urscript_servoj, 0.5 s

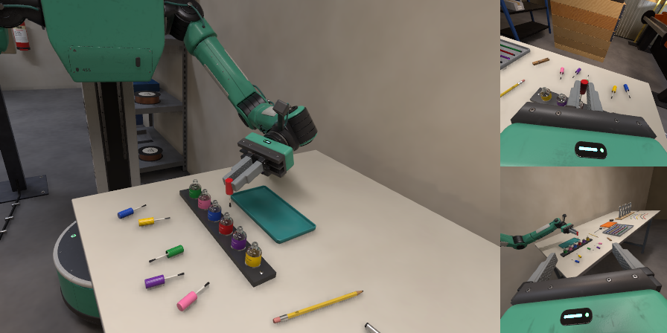R joints -4 36 30 121 -72 67 -46, 492 -358 268, 59 80 -7, 80 -60 1, 110. L joints 43 24 -29 73 -85 64 -62, 748 120 125, 29 -89 -36, -95 -30 -1, 14. Torso joints 624. Camera 1200 -126 411, -76 47 -44, 49 87 9
servoj([-0.0628, 0.6300, 0.5261, 2.1122, -1.2555, 1.1753, -0.8032]) # right
rq_move(0) # right
servoj([0.7583, 0.4199, -0.5003, 1.2699, -1.4825, 1.1133, -1.0793]) # left
rq_move(223) # left
set_torso([0.624])

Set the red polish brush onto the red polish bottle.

servoj([0.7186, 0.3962, -0.4550, 1.2466, -1.4203, 1.0917, -1.1563]) # left
rq_move(255) # left
